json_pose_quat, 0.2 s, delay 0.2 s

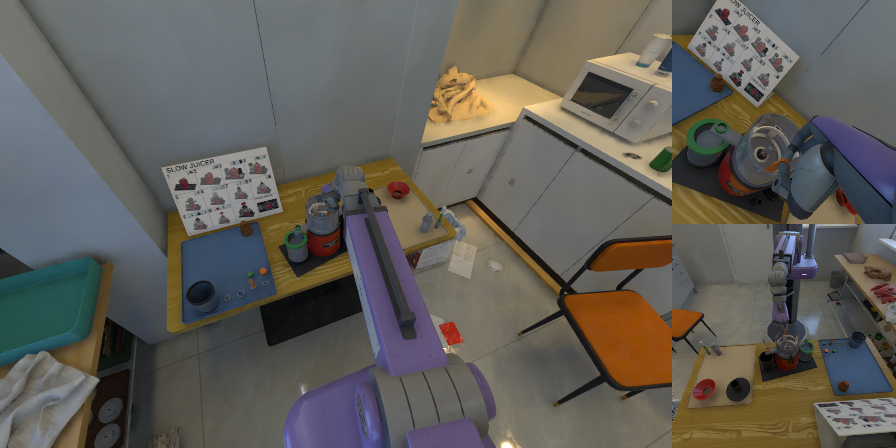R 659 -66 988, -5 2 -100, 100 6 -5, 0, tips 18 39 103, 20 52 102, 7 32 69, -8 28 65, -16 31 56. Base. Head -20 49. Camera 29 144 1672, 62 -23 -75, -35 -94 0
{"arm": {"position": [0.659, -0.066, 0.988], "rotation": [0.025, -0.685, -0.728, 0.010], "gripper": 0.000, "thumb": [0.018, 0.039, 0.103], "index": [0.020, 0.052, 0.102], "middle": [0.007, 0.032, 0.069], "ring": [-0.008, 0.028, 0.065], "little": [-0.016, 0.031, 0.056]}, "base": [0.000, 0.000, 0.000], "head": [-0.353, 0.852]}

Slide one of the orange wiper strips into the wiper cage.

{"arm": {"position": [0.659, -0.066, 0.963], "thumb": [0.020, 0.054, 0.094], "index": [0.023, 0.040, 0.092], "middle": [0.007, 0.032, 0.070], "ring": [-0.008, 0.028, 0.063], "little": [-0.016, 0.031, 0.057]}}
